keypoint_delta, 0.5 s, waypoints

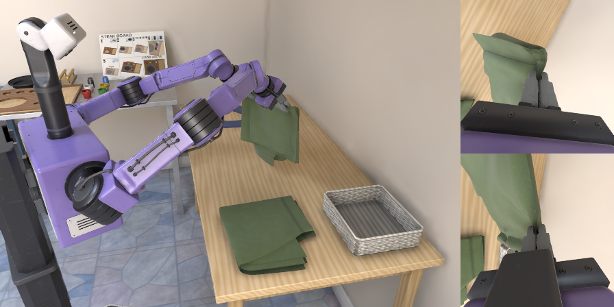R 176 485 1187, 58 68 45, 54 -73 43, 7. L 67 486 1326, 58 68 45, 54 -73 41, 7. Base. Camera 815, -1 49 87, 100 2 0

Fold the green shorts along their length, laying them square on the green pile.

R500499500503497502498503498 L499499500498504498503497502 B500500484
